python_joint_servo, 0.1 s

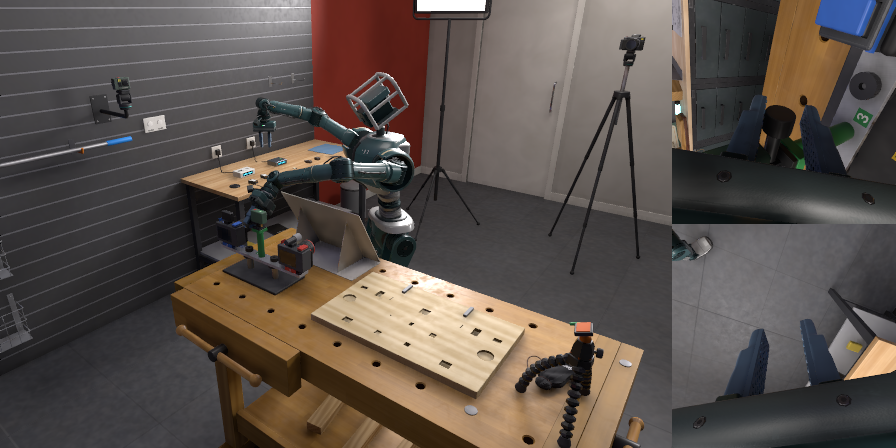R joints 125 57 -108 69 -77 107 -58, 490 -444 338, 0 0 -100, 94 -35 0, 30. L joints 107 30 -118 82 -124 74 8, 660 269 217, 61 46 -64, -51 -38 -77, 32. Torso joints 480. Base. Camera 795 2021 969, -24 -88 -40, -96 27 -1
right.servo_j([2.173, 0.991, -1.891, 1.201, -1.341, 1.868, -1.020])
right.gripper.move(0.030)
left.servo_j([1.870, 0.520, -2.061, 1.432, -2.171, 1.297, 0.140])
left.gripper.move(0.032)
torso.move(0.480)
base.move(0.000, 0.000, 0.000)

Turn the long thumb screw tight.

right.servo_j([2.175, 0.994, -1.891, 1.203, -1.341, 1.869, -1.019])
left.servo_j([1.870, 0.520, -2.056, 1.393, -2.158, 1.277, 0.102])
left.gripper.move(0.031)
